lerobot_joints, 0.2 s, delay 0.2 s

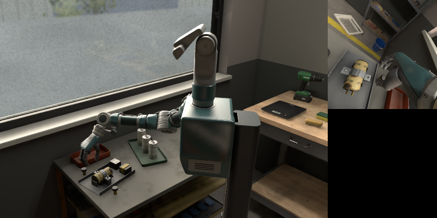R joints 35 44 -27 64 80 -67 -58, 597 -326 922, 0 -1 -100, 62 78 -1, 38, tips 15 21 124, 23 74 126, 6 73 125, -10 40 66, -21 39 59. Torso joints 832. Base. Camera 31 973 1800, 14 -91 -39, -99 -16 1
{"j1.pos": 35.4, "j2.pos": 43.8, "j3.pos": -26.7, "j4.pos": 64.5, "j5.pos": 79.8, "j6.pos": -67.1, "j7.pos": -58.4, "grip.pos": 40, "thumb_x.pos": 15.0, "thumb_y.pos": 20.5, "thumb_z.pos": 124.0, "index_x.pos": 23.4, "index_y.pos": 73.8, "index_z.pos": 125.7, "middle_x.pos": 6.0, "middle_y.pos": 73.1, "middle_z.pos": 125.5, "ring_x.pos": -9.8, "ring_y.pos": 40.1, "ring_z.pos": 65.8, "little_x.pos": -21.2, "little_y.pos": 39.4, "little_z.pos": 59.4, "t1.pos": 832.4, "forward.pos": 0.0, "left.pos": 0.0, "turn_left.pos": 0.0}

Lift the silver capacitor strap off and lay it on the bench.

{"j1.pos": 27.4, "j2.pos": 48.3, "j3.pos": -25.1, "j4.pos": 75.6, "j5.pos": 84.2, "j6.pos": -69.9, "j7.pos": -62.5, "grip.pos": 39, "thumb_x.pos": 14.6, "thumb_y.pos": 20.3, "thumb_z.pos": 124.0, "index_x.pos": 23.4, "index_y.pos": 74.2, "index_z.pos": 125.8, "middle_x.pos": 6.0, "middle_y.pos": 73.2, "middle_z.pos": 125.4, "ring_x.pos": -9.9, "ring_y.pos": 40.1, "ring_z.pos": 64.9, "little_x.pos": -20.9, "little_y.pos": 39.5, "little_z.pos": 59.5, "t1.pos": 832.4, "forward.pos": 0.0, "left.pos": 0.0, "turn_left.pos": 0.0}
